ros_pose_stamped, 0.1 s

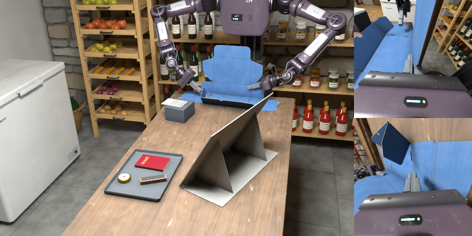R 419 -171 887, 2 77 -63, -2 -63 -77, 0. L 348 99 904, -1 -94 -35, -100 1 -1, 3. Base. Camera 2255 529 1694, -81 -37 -45, -39 92 -6
right_pose: {position: {x: 0.4194, y: -0.1707, z: 0.8874}, orientation: {x: -0.903, y: 0.012, z: -0.007, w: 0.428}}
right_gripper: {position: 0.0000}
left_pose: {position: {x: 0.3483, y: 0.0986, z: 0.9042}, orientation: {x: 0.576, y: -0.585, z: 0.403, w: 0.405}}
left_gripper: {position: 0.0026}
base: {forward: 0.0000, left: 0.0000, turn_left: 0.000}

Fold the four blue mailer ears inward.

right_pose: {position: {x: 0.3943, y: -0.2094, z: 0.8872}, orientation: {x: -0.892, y: 0.009, z: -0.005, w: 0.452}}
right_gripper: {position: 0.0003}
left_pose: {position: {x: 0.3491, y: 0.0988, z: 0.9034}, orientation: {x: 0.575, y: -0.584, z: 0.403, w: 0.406}}
left_gripper: {position: 0.0000}
base: {forward: -0.0001, left: 0.0000, turn_left: 0.000}
